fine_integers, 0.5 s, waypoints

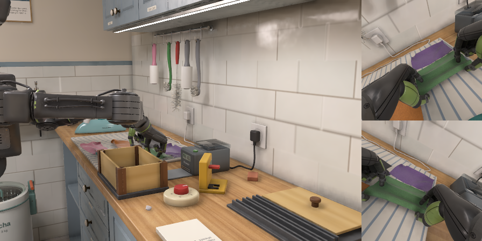R 603 -42 30, 3 24 -97, 99 -15 0, 10, tips 15 29 124, 15 64 125, 7 43 74, -10 40 66, -22 39 60. L 612 98 30, -5 -24 -97, -99 15 1, 21, tips 15 -22 124, 15 -72 125, 7 -43 74, -10 -40 66, -21 -39 60. Base. Camera -85 -1236 406, 56 81 -17, 82 -57 -1
60263,-4243,2992,-22492,-19356,-2761,1044,1527,2851,12426,1521,6441,12530,652,4349,7408,-997,3995,6585,-2176,3891,5966,61250,9756,2965,19178,-22262,2283,2114,1512,-2155,12440,1521,-7210,12530,660,-4327,7393,-990,-3997,6588,-2137,-3896,5956,0,0,0

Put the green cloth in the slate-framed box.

60184,-4275,2578,-22497,-19334,-2706,678,1528,3208,12376,1527,6154,12512,647,4343,7412,-1003,3996,6593,-2108,3892,5960,60921,9813,2573,19165,-22208,2120,1533,1511,-2502,12391,1530,-6682,12538,658,-4334,7411,-992,-3998,6591,-2113,-3897,5968,-10,-2,3
